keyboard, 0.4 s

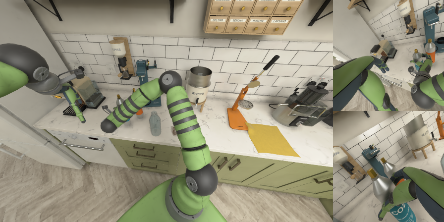R -327 526 586, -53 42 73, 80 -3 60, 64, tips 14 3 146, 23 81 144, 5 83 145. L -358 320 332, 0 100 0, 60 0 -80, 118, tips 15 27 141, 23 -110 144, 6 -110 144. Camera 1639, 0 70 72, 100 0 0

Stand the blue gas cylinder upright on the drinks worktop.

R> a1 f9 x15
